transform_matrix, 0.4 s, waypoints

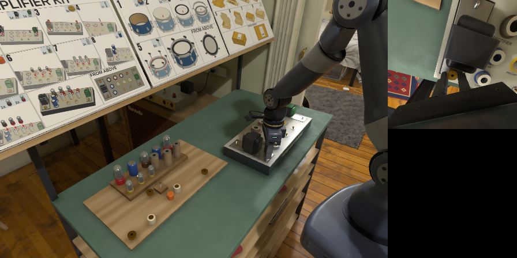R 432 -10 74, -1 1 -100, 77 -64 -1, 24. Base. Camera -27 611 647, 71 -46 -54, -56 -83 -2
matrix: 0.639 0.769 -0.008 0.432 0.769 -0.639 0.005 -0.010 -0.001 -0.010 -1.000 0.074; gripper: 0.024
base: 0.000 0.000 0.000

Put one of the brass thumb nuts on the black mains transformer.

matrix: 0.986 0.165 -0.007 0.432 0.165 -0.986 -0.001 -0.011 -0.007 0.000 -1.000 0.074; gripper: 0.012
